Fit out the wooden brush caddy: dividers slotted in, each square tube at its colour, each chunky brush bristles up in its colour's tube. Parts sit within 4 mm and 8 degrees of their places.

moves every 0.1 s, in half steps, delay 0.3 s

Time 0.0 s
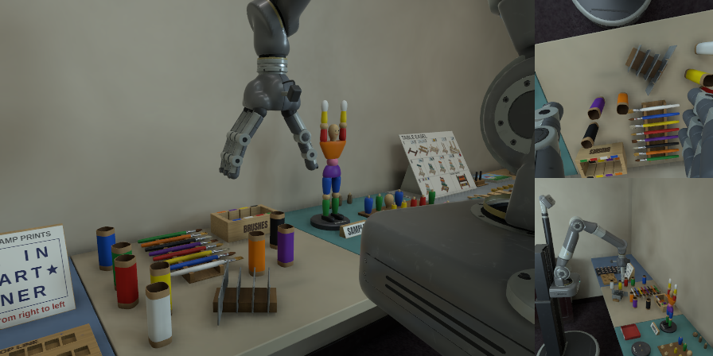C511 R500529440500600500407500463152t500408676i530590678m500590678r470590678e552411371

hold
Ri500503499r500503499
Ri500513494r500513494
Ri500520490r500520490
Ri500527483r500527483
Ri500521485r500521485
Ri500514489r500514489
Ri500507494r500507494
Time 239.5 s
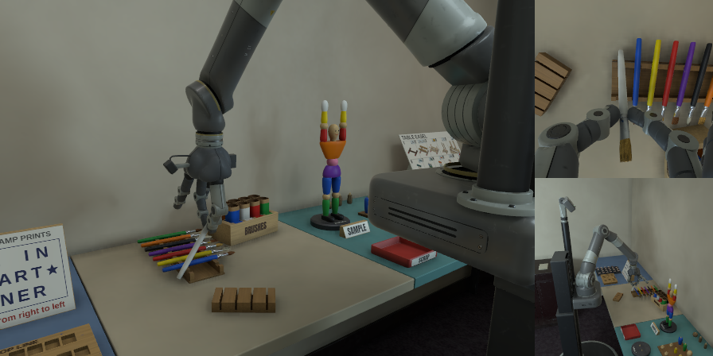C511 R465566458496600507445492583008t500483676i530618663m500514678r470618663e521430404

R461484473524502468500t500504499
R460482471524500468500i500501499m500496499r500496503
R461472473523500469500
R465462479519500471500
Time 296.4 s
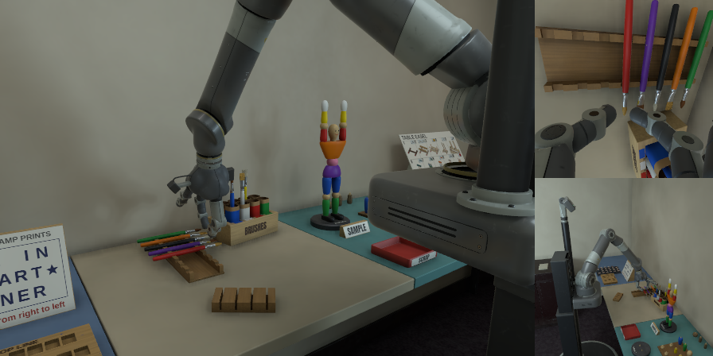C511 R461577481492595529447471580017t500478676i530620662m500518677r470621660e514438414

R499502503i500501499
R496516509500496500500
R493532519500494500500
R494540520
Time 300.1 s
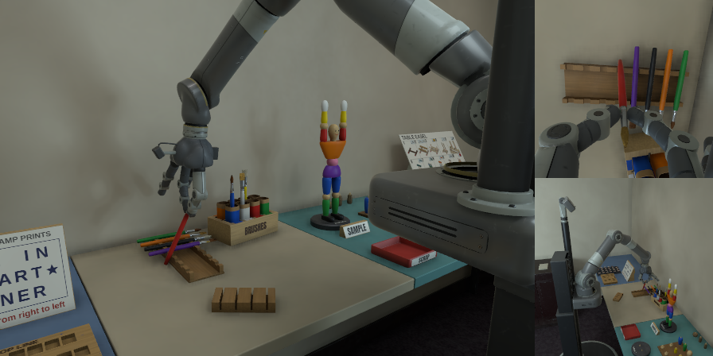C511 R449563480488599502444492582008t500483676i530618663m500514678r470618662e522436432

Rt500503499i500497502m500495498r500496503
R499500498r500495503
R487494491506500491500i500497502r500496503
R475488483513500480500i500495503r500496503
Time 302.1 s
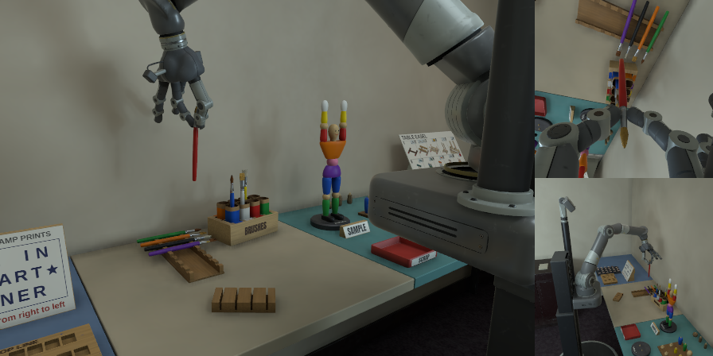C511 R453509489516594531422492563006t500484676i530610667m500513677r470611668e525428416

R582486588505480497500
R579516582503480498500e534486516
R567556571503482498500
R552588555503482498500
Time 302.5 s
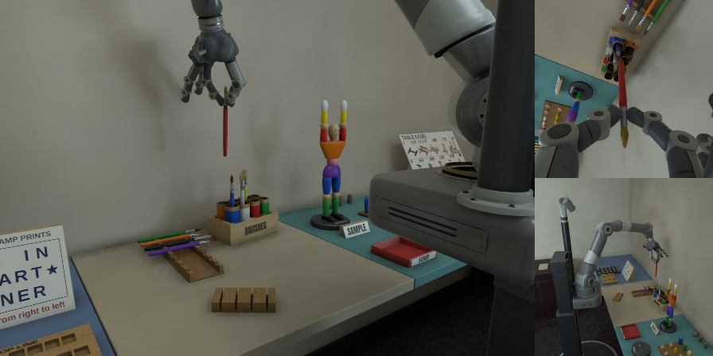C511 R470496507512592536413492548006t500484676i530610667m500513677r470611668e538419420

R535606537504482500500
R522610519503486501500
R509590506503490501500
R501562502503494501500
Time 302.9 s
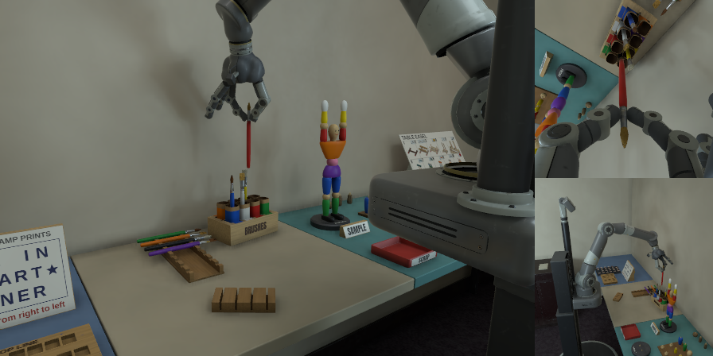C511 R486510524507591540406493533006t500484676i530610667m500513677r470611668e543418424

R501532497500496500500
R501510497
hold
hold
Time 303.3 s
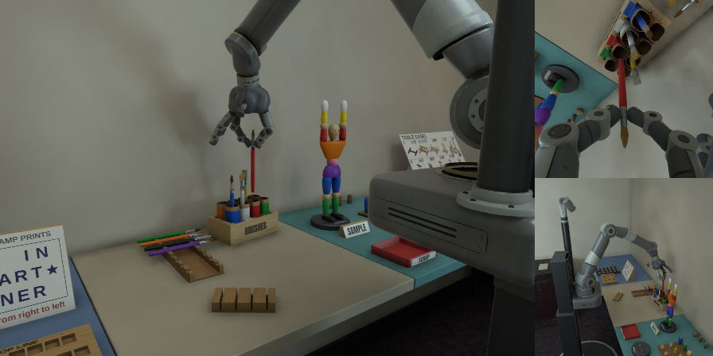C511 R488527526505591542404493526006t500484676i530610667m500513677r470611668e540420428

hold
R498522501497502499500
R498546501496502498500m500497499
R499564503t500502499i500502499m500498499r500501499
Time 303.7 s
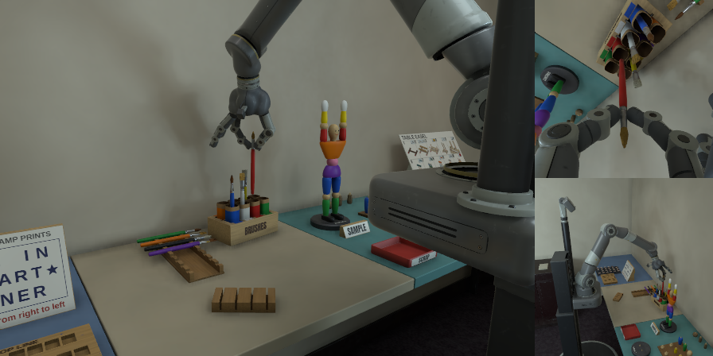C511 R488528526504591542404493526006t500484676i530610667m500513677r470611668e540421428

R502572499i500503498r500503498
R502576499t500501500i500504498m500498500r500504497
R500574500i500503498r500504497
R500566500i500503498r500503497
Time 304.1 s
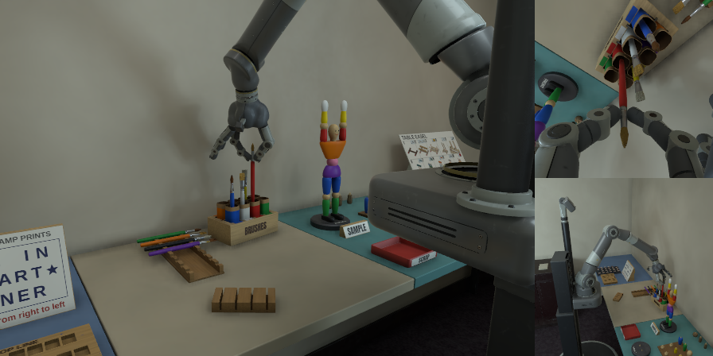C511 R488539526506592540404495527007t500484676i530612667m500514678r470611668e536424431

R501552497r500503498
R501534497i500502498m500498499
R500520500r500502499
R500510500i500502499
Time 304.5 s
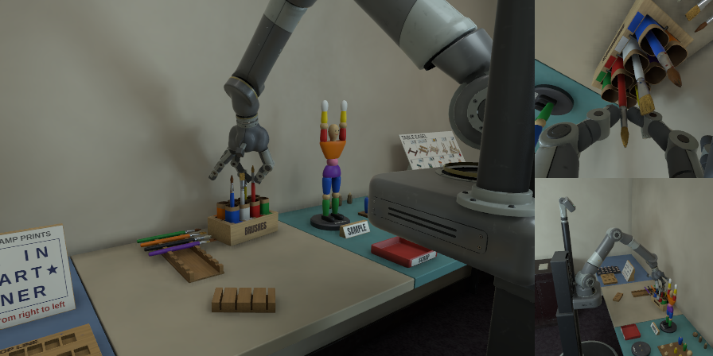C511 R488554526506592540404495527007t500483676i530616664m500514678r470615664e530430435

Rr500501499
hold
Ri500502498
hold
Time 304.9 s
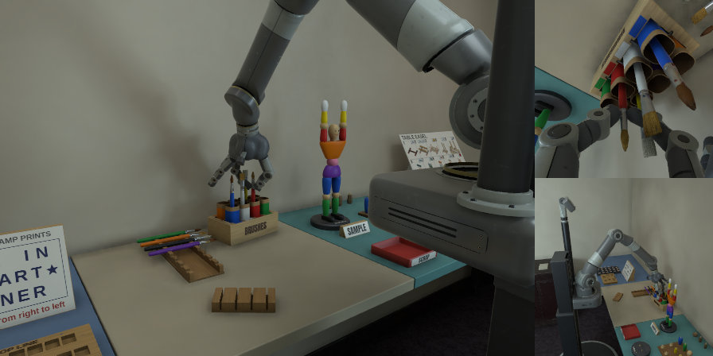C511 R488558526506591540404494527007t500483676i530618663m500514678r470618663e528432436

Ri500502498m500499500
Rt500501500i500502499
Rt500499500i500502499m500501500
Rt500497500m500502500
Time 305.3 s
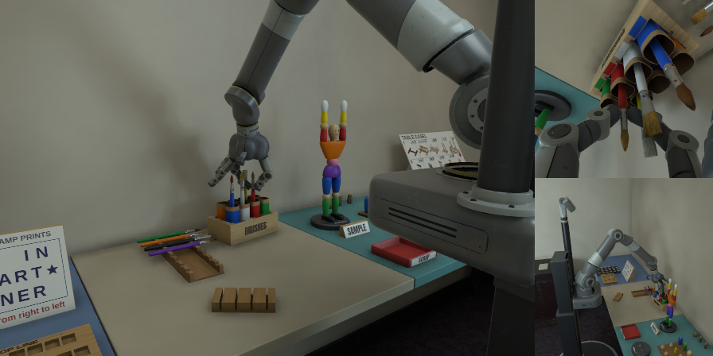C511 R488558526506591540404494527007t500483676i530617663m500514678r470618662e528432436

Rt500496500m500504500
Rt500495500m500505500
Rt500495500i500504497m500506500r500503498
Ri500505495r500504496
Ri500505495r500504496
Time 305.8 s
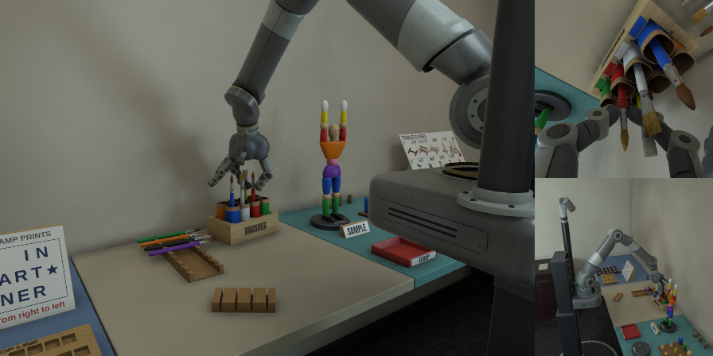C511 R488558526506591540404494527012t500481676i530618663m500516678r470618662e528432436

Ri500504496r500502498
Rr500505496
hold
R500496500i500501499
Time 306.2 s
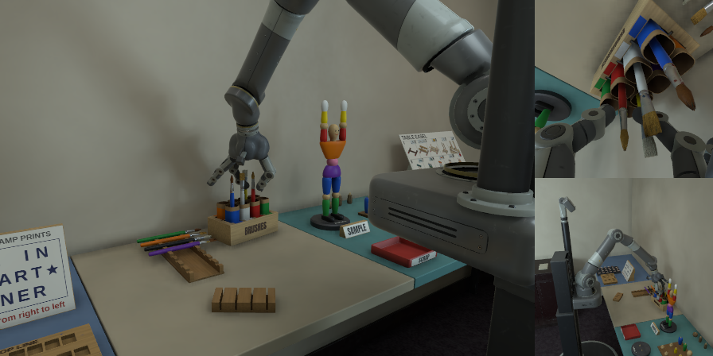C511 R488558526506591540404494527022t500477676i530621660m500522678r470620661e528432436

R500482500
R500466500
R500454500
R500450500
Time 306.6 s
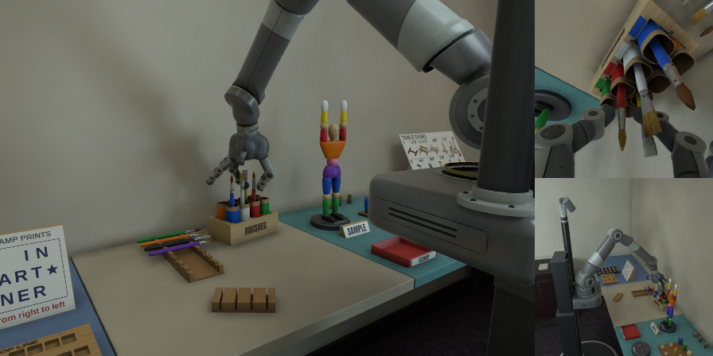C511 R488558526506591540404494527023t500476676i530624657m500522678r470624658e528432436

R501454502
R501460502
R500478500
R500494500
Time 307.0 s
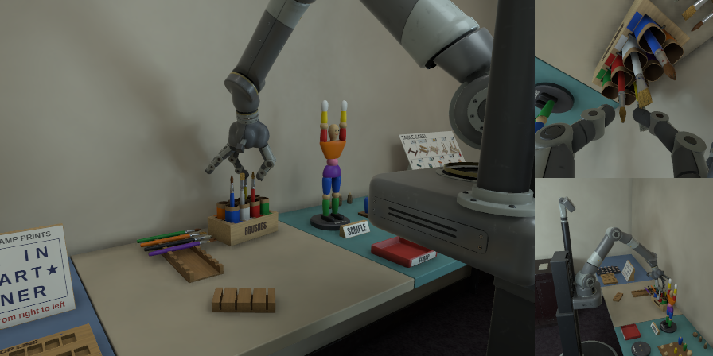C511 R488549526505591540404494526023t500476676i530624657m500522678r470624657e532428434

R500500500
hold
R498498497t500501500m500499500
R489486486498504504500t500502499i500498502m500497499r500499501
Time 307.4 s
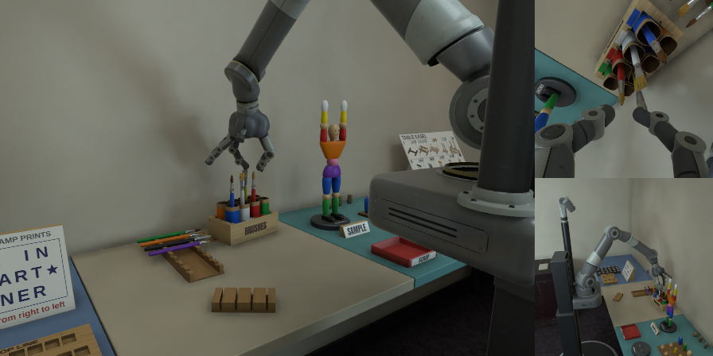C511 R488543526505592540404494526023t500476676i530624657m500522678r470625657e534426433

R476474470494510506500t500503500i500501500m500497500r500500499
R452482443490520511500t500502499i500499502m500498499r500499501e488496474
R428504418488530515500i500497503r500498501
R421530406487536520500t500501500i500499500m500499500r500504497
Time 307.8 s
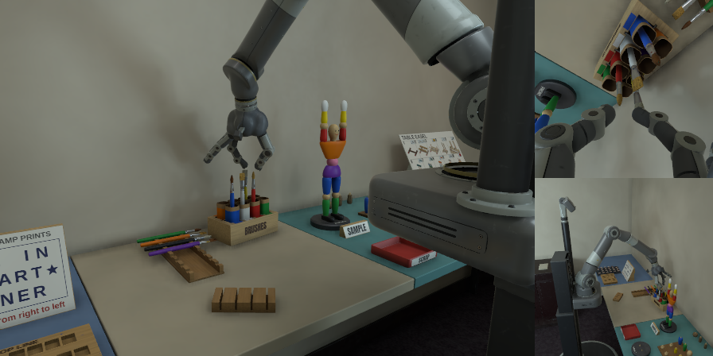C511 R486541524505592539405493529020t500477676i530624657m500520678r470624657e535425432

R425554408486540526500i500502498m500500501r500503497
R434574419487540527500i500505496
R443594430489540528500i500503497
R457610444493536526500i500503497
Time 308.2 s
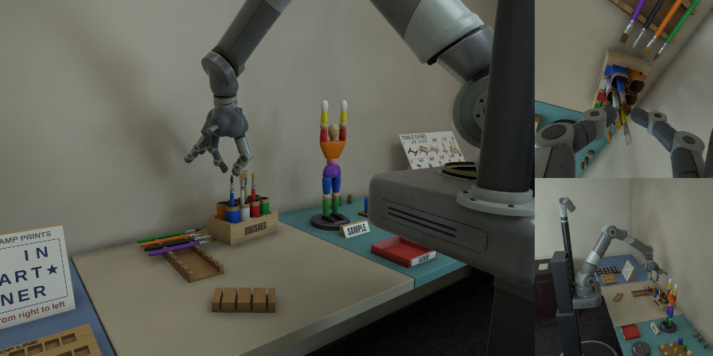C511 R470544505500596529416484552017t500479675i530621661m500519678r470623658e531426426

R472612461495532525500i500501499
R485594481497522518500
R496566493499514513500
R501534497
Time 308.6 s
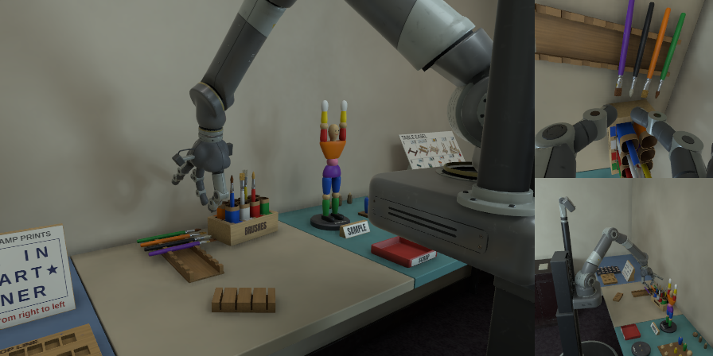C511 R459566491489596524439475575017t500479676i530624657m500519678r470625657e522432424

R503510501
hold
hold
R495518510500498500500
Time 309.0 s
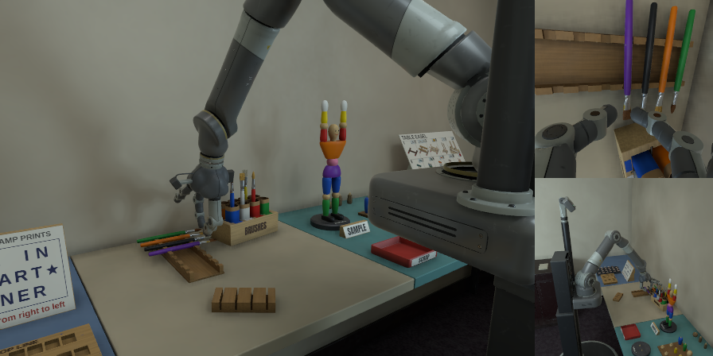C511 R457578489484596524448471581017t500479676i530625657m500519678r470625657e517439426

R491534520500494500500
R490544521
R491542515
R492536510501498502500
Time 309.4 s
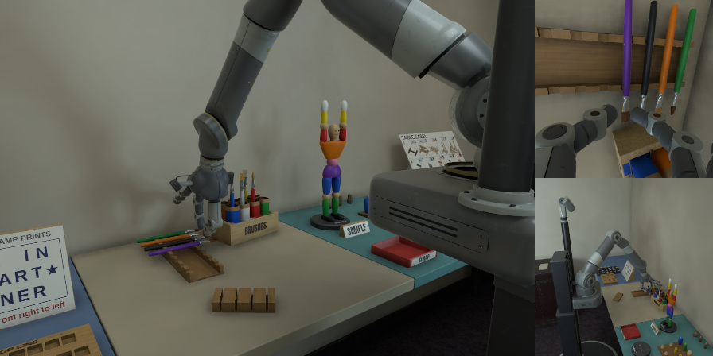C511 R457581490484596524447471580017t500479676i530625657m500519678r470625657e516440428

R495530508
R499516506
hold
hold
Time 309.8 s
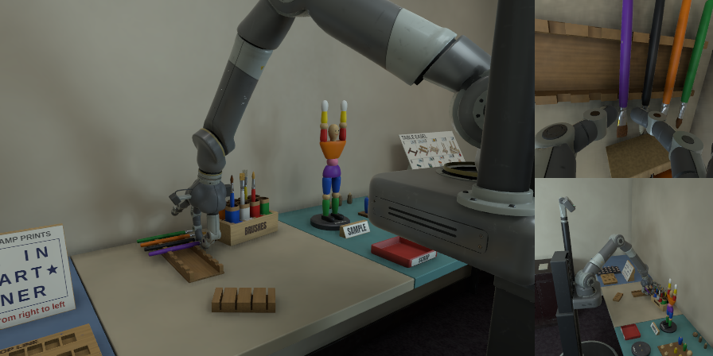C511 R454590494483596524446471579017t500479676i530625657m500519678r470625657e513447433

hold
hold
Rt500505500m500495500
hold
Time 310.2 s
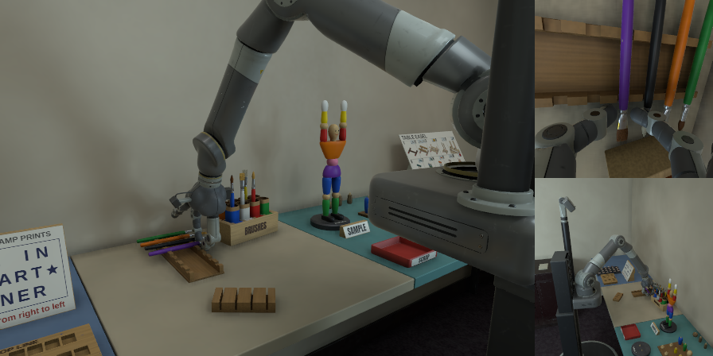C511 R454591494483596524446470579016t500479676i530625657m500519678r470625657e512449434

R500500500t500505500m500494500
Rt500499500m500498500
Rt500501499i500498502m500497498r500498502
Ri500496504m500497498r500496504
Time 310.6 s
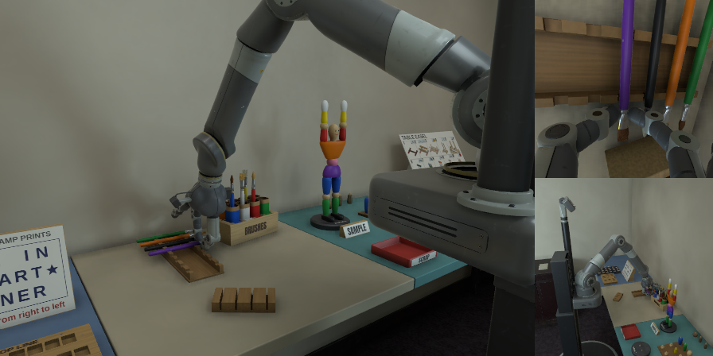C511 R454591494483596524446470579010t500482676i530625657m500516679r470625657e512449434

Rt500504499m500497499r500495505
Ri500498502r500496503
R500488500497500499500r500499501
R497470499491498501500t500502500m500496499r500499500
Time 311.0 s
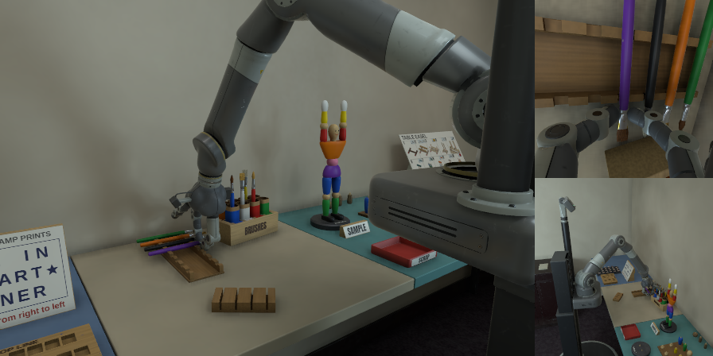C511 R454591494483596524446470579009t500482676i530623659m500514678r470623659e512449434

R493450497487498501500r500498501
R490434495481498500500
R481428489477498501500
R473428487477498501500
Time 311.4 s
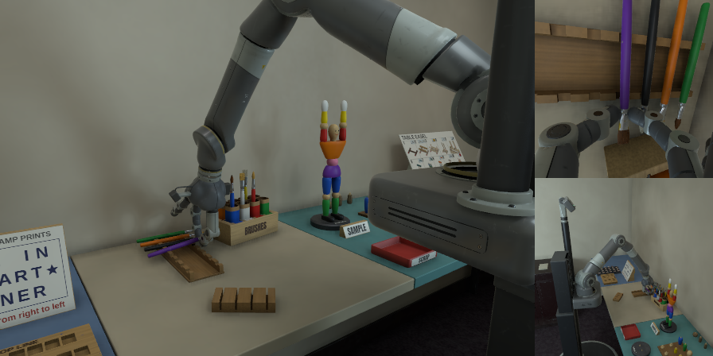C511 R454586494483596520445474579009t500483676i530621660m500515678r470619662e514447436

R471436485479498501500
R470446483482498502500
R478464488487498501500
R490484495
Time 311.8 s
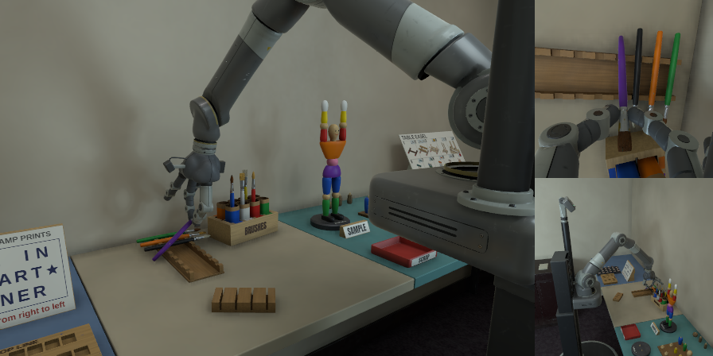C511 R450573491482598506444485581009t500482676i530621660m500514678r470618662e522441440

R499498498497500499500
hold
hold
R500500500t500504498i500498501m500495498r500498502
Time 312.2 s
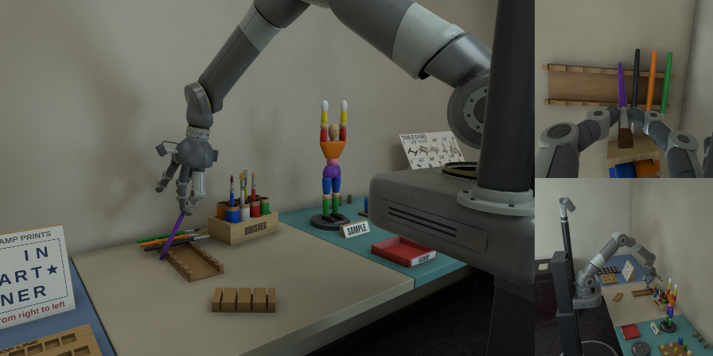C511 R446564488481598497443492582009t500482676i530621660m500514678r470618662e524440442

R499498498i500497502r500496503
R487494491506500491500i500497502m500494498r500494504
R475488483513500482500i500493505r500495504
R461482473519500474500i500492505r500496503
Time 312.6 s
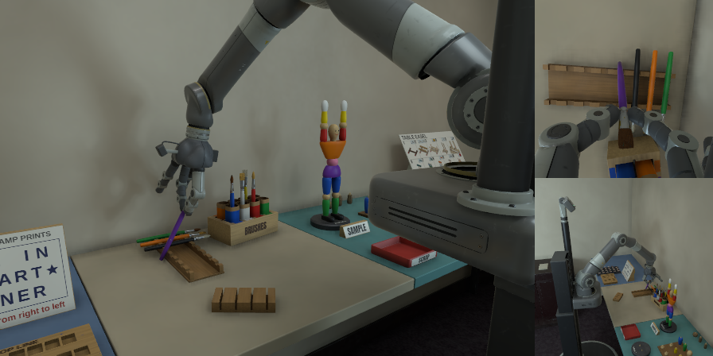C511 R446565489482598497443492582009t500483676i530620661m500514678r470617663e523440442

R457480470523500469500
R453480468523500466500
R456476469524498468500
R467458478522492474500
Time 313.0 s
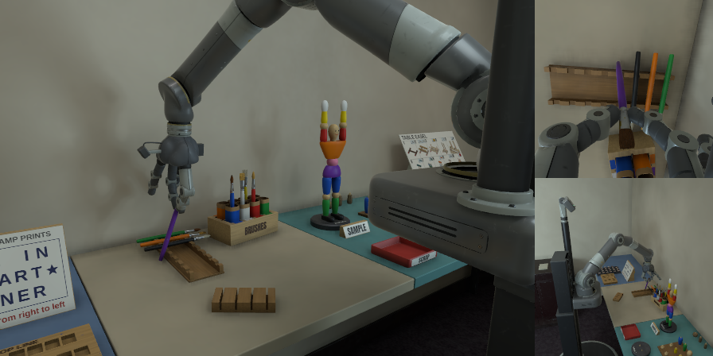C511 R440562485496600506442493581008t500483676i530612667m500514678r470611667e516443434

R486440493515482483500
R514440517508464490500i500499501
R534450535502448496500
R542460544502438499500
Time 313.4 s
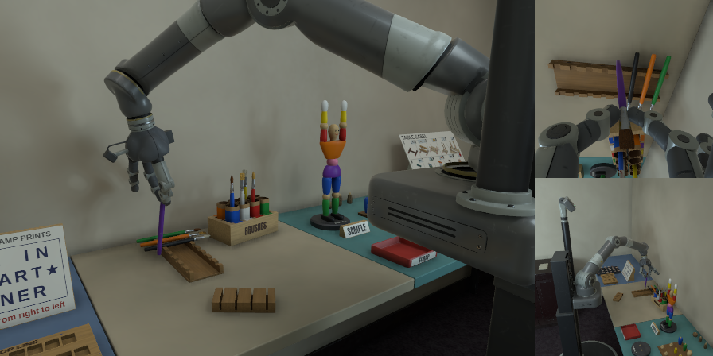C511 R433556480515597521439492579008t500483676i530610667m500514678r470610668e504454422

R542464544503436498500
R540470541503436498500
R539474539502436499500
R540476541503434501500
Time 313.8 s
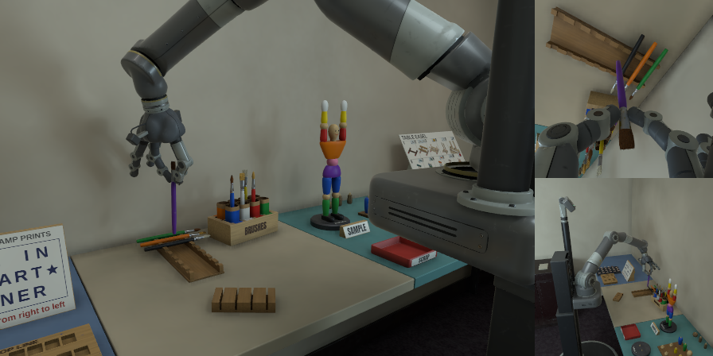C511 R439543487508595531411492545008t500483676i530609668m500514678r470610668e512442421

R539476542503434501500
R538478540503436501500
R538480540503436501500
R538482540503438501500
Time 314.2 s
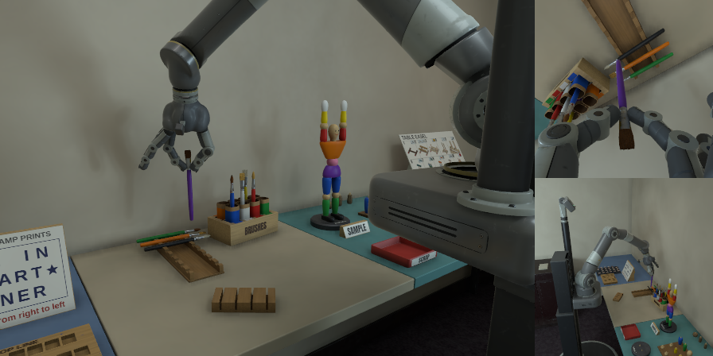C511 R448538497491594533400492495008t500483676i530609668m500514678r470610668e526429426

R536482541501440502500
R535484539501442502500
R535484539501442502500
R536484541501442502500
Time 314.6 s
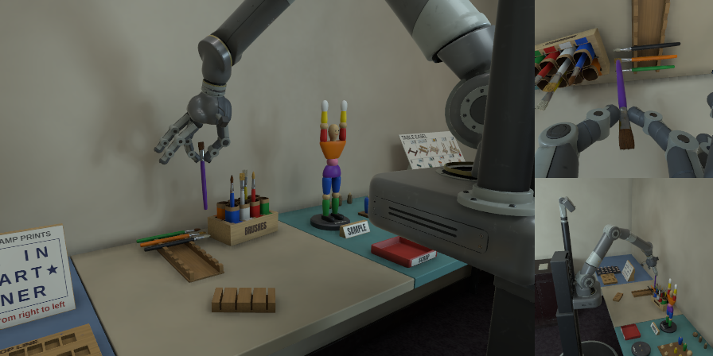C511 R455533505476593528414493449008t500483676i530609668m500514678r470610668e541422435

R538486545499442503500e554512555
R539486546499442503500e551520558
R542486551499440503500
R543492553499444503500
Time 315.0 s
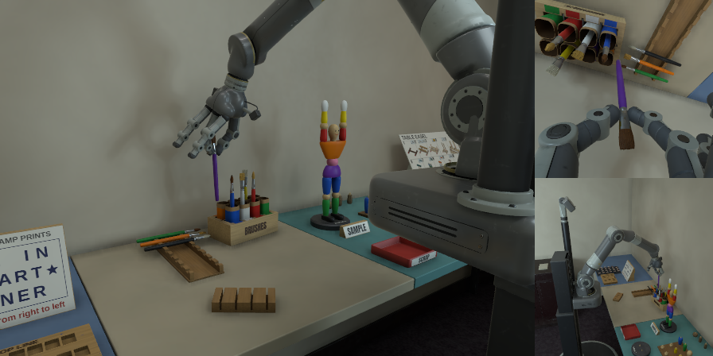C511 R463530514465592515445493416008t500483676i530609668m500514678r470610668e555422447

R536500546499456503500
R524506530499470503500
R511506514
R504502502500498500500
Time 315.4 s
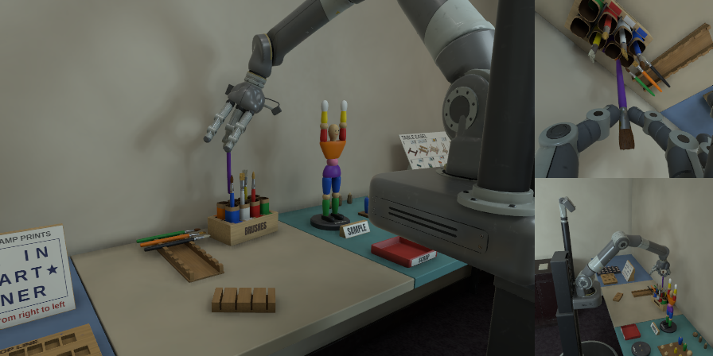C511 R472527525460592499485493401008t500483676i530609668m500514678r470610668e566428460

hold
hold
R501520502496502498500
R499542503493502497500t500503499i500502499m500496498
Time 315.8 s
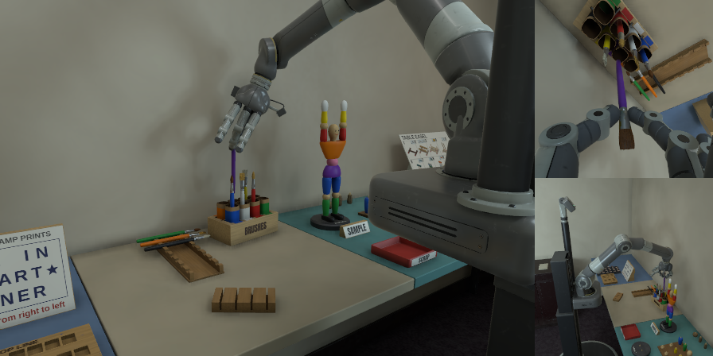C511 R474528527459591495495492400008t500483676i530609668m500514678r470610668e569432466

R497558502i500503498m500496499r500502499
R500564500i500504498r500503498
R502568499t500502500i500504497m500497499r500504497
R501570502i500504497r500504497
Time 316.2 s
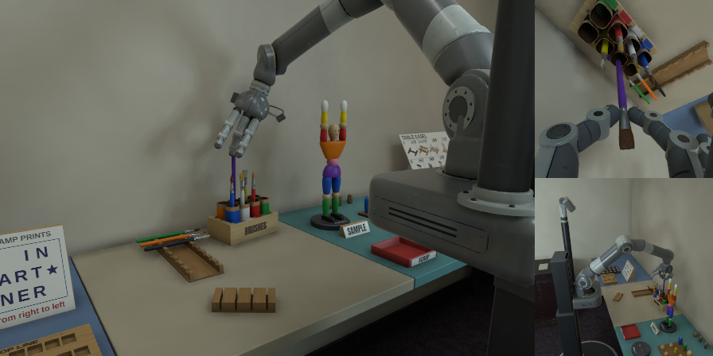C511 R474534528461592493494490401008t500483676i530610668m500514678r470610668e568434468

R500564500498500501500r500504497
R502552499t500502499i500503498
R502532499r500502498
R500518500i500502499r500502499
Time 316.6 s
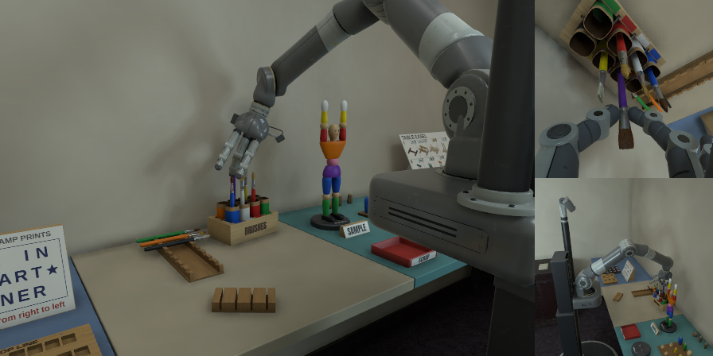C511 R474549528461592492494489401009t500483676i530615665m500515679r470615665e566440473

R500512500i500501499r500502499
R502512499
R500512500i500501499r500502498
R500512500
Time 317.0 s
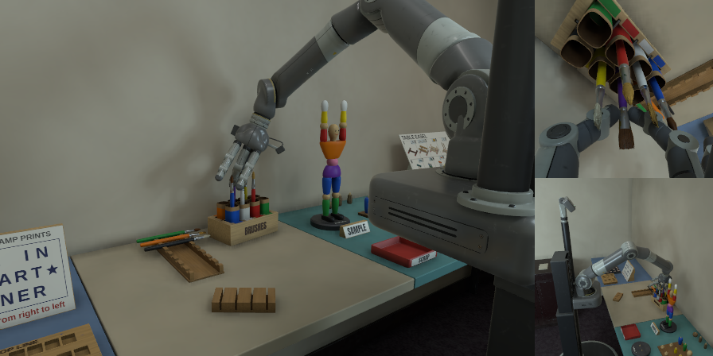C511 R474556528460591492494489401009t500483676i530618663m500515678r470618663e566444476

hold
hold
hold
Rt500501500m500499500r500502498
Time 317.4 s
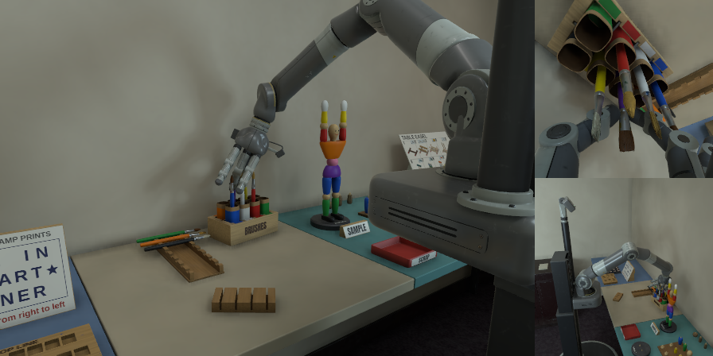C511 R474559528460591492494489401008t500483676i530619662m500514678r470618663e566445477

Rt500501500m500499500r500501500
Rt500498500m500502500
Rt500497500m500503500
Rt500496500m500504500r500500501
Ri500501499m500504500
Ri500503497r500504497
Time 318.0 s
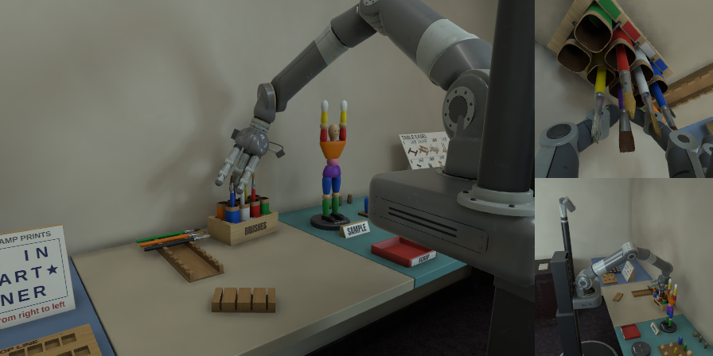C511 R474559528460591492494489401010t500482676i530619662m500515679r470616664e566445477

Ri500504496r500506495
Ri500504497
Ri500503498r500504496
hold
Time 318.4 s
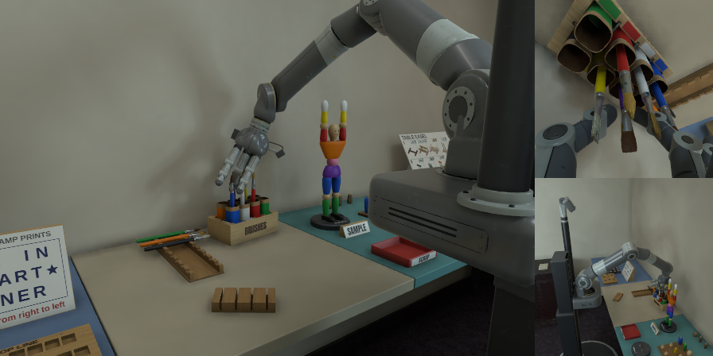C511 R474559528460591492494489401018t500479676i530620661m500520679r470618663e566445477

Rr500502498
R501496502r500505496
R500488500
R500484500r500503497
